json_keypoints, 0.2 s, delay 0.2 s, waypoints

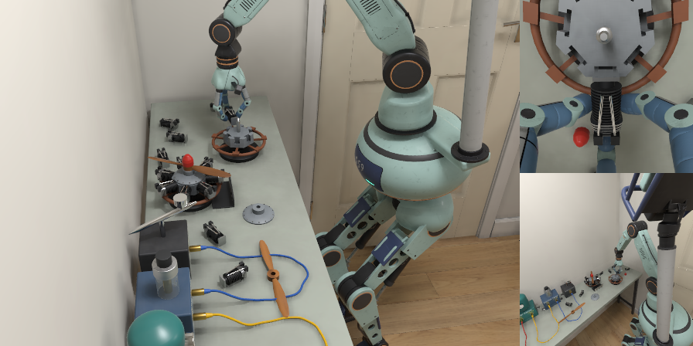R 375 -228 889, -1 1 -100, 87 -49 -1, 26, tips 0 -22 146, 19 11 146, -17 10 145. Base. Camera 762 1075 1618, -28 -77 -57, -94 35 0
{"arm": {"points": [376.1, -229.3, 1009.4, 355.3, -217.0, 889.7, 395.0, -239.5, 889.1], "thumb": [0.0, -21.6, 146.2], "index": [18.7, 10.7, 146.1], "middle": [-16.8, 9.6, 145.3]}, "base": [0.0, 0.0, 0.000]}

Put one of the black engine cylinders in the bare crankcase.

{"arm": {"points": [374.4, -228.1, 1005.6, 360.9, -220.4, 885.6, 387.6, -235.3, 885.6], "thumb": [0.0, -13.2, 142.9], "index": [8.3, 2.8, 140.9], "middle": [-9.6, 6.4, 142.3]}, "base": [0.2, -0.5, 0.000]}
